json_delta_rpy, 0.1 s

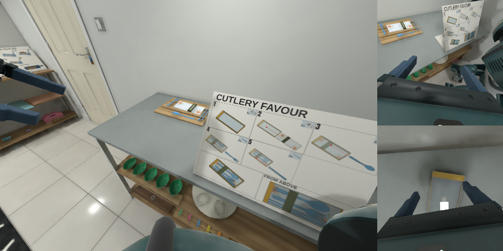R 267 -721 54, -12 -26 -96, -90 43 0, 107. L 376 219 320, 18 -78 -60, -98 -21 -2, 110. Base. Head -9 37. Camera 115 -14 425, 79 -13 -60, -16 -99 0

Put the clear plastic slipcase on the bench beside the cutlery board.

{"right": {"position": {"x": -1.9, "y": 1.0, "z": -0.2}, "rotation": {"roll": 0.5, "pitch": 0.1, "yaw": -3.3}}}
